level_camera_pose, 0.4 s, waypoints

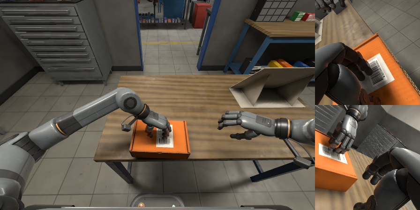R 276 418 234, -35 91 23, -76 -42 49, 45, tips 17 16 123, 26 77 124, 6 78 124, -15 78 121. L 1 491 251, -1 100 -9, -100 -1 0, 40, tips 17 -18 124, 26 -74 124, 6 -75 124, -15 -75 121. Base. Head 0 49. Camera 1390, 0 75 66, 100 0 0
R569605309465591523424458549045t500500500i500500500m500500500r500500500 L500623313499600491400499500040t500500500i500500500m500500500r500500500 B500500500 E500500

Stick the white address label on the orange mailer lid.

Rt500499500m500500501 L501624313499600490400499500040i500499500m500499500
